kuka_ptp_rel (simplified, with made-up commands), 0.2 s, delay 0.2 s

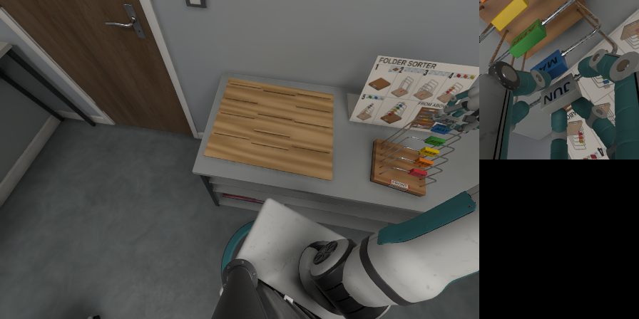R joints 20 27 83 7 59 -32, 668 -193 255, 22 3 -98, 96 15 22, 31, tips 0 -27 146, 41 -13 147, 13 18 147, -13 18 147, -41 -13 147. Torso joints 641. Base. Camera -4 216 765, 37 21 -90, 49 -87 0

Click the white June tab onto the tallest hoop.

PTP_REL {A1 0.10, A2 -0.09, A3 0.13, A4 0.02, A5 -0.02, A6 -0.10}
